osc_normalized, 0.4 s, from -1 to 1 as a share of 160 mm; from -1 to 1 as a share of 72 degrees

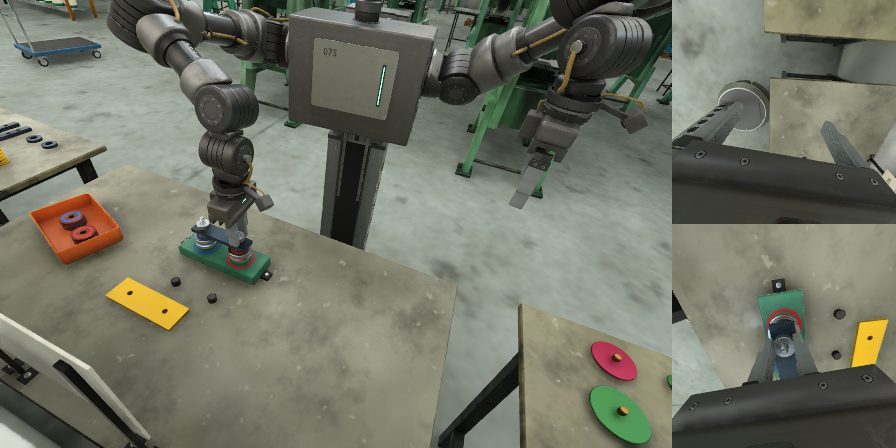R 525 -126 103, 0 0 -100, 100 -2 0, 26. L 440 389 338, 0 0 -100, 96 -28 0, 110. Base. Camera 981 189 612, -74 -16 -65, -29 95 10

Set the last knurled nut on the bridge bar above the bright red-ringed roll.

[0.001, 0.000, 0.000, -0.002, 0.006, 0.000, 0.26, 0.000, 0.000, 0.000, 0.000, 0.000, 0.000, -1.00, 0.000, 0.000, 0.000]
